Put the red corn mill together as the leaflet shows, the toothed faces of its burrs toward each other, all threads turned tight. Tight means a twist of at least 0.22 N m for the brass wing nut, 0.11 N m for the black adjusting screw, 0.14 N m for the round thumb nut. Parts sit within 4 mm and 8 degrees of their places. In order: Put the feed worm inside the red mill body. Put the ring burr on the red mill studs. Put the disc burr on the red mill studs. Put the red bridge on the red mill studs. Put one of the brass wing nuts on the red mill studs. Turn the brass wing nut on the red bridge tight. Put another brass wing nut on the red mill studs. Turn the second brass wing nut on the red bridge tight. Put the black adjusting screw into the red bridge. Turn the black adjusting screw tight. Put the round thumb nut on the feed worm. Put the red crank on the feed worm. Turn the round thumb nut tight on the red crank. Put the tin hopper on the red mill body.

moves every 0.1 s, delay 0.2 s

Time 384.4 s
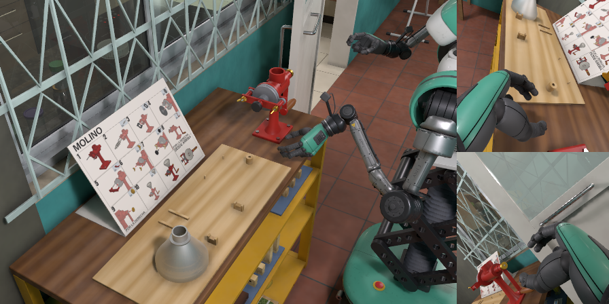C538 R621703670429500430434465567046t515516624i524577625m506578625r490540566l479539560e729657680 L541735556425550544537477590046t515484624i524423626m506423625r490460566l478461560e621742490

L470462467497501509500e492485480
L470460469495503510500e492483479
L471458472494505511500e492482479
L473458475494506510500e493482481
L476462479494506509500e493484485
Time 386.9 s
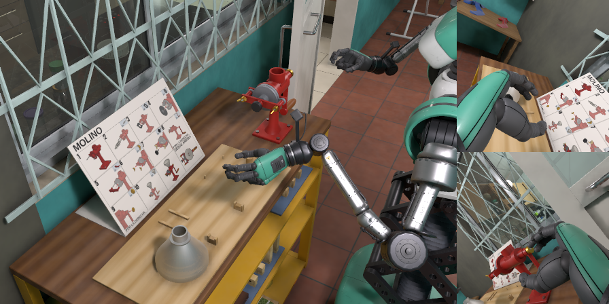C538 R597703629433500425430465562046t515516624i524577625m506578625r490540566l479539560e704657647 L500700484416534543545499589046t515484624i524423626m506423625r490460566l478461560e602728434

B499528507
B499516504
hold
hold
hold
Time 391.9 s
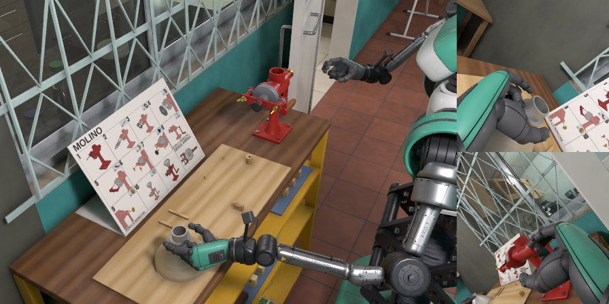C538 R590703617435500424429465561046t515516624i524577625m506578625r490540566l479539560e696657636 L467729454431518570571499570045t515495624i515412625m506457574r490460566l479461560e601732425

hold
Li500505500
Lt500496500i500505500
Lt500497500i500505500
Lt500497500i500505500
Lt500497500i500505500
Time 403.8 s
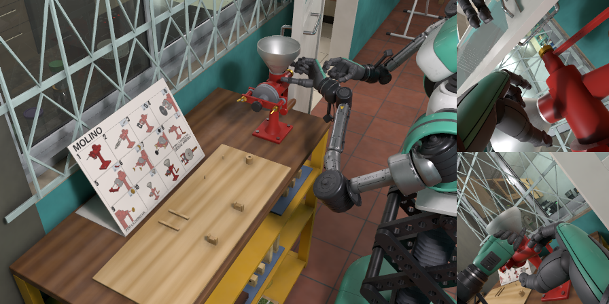C538 R590703617435500424429465561046t515516624i524577625m506578625r490540566l479539560e696657636 L553693601404487524474508404062t515506624i515401625m506457574r491460567l479461560e571724489

L539504491
L534503492
L527503494
L517502496
L507501498
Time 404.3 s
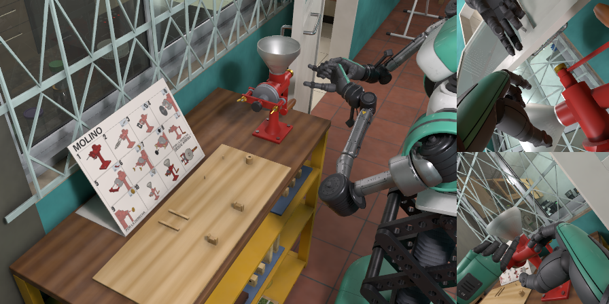C538 R590703617435500424429465561046t515516624i524577625m506578625r490540566l479539560e696657636 L569695597404487524474508404062t515506624i515401625m506457574r490460566l479461560e576729490

hold
hold
hold
hold
hold
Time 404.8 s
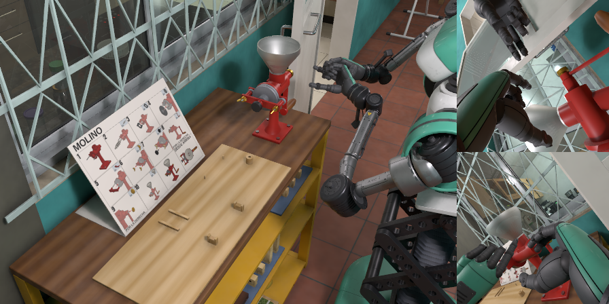C538 R590703617435500424429465561046t515516624i524577625m506578625r490540566l479539560e696657636 L570695597404487524475508404062t515506624i515401625m506457574r490460566l479461560e577730490

hold
hold
hold
hold
hold
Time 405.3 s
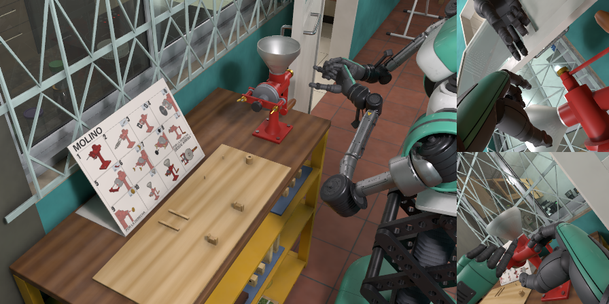C538 R590703617435500424429465561046t515516624i524577625m506578625r490540566l479539560e696657636 L570695597404487524475508404062t515506624i515401625m506457574r490460566l479461560e577730490

done
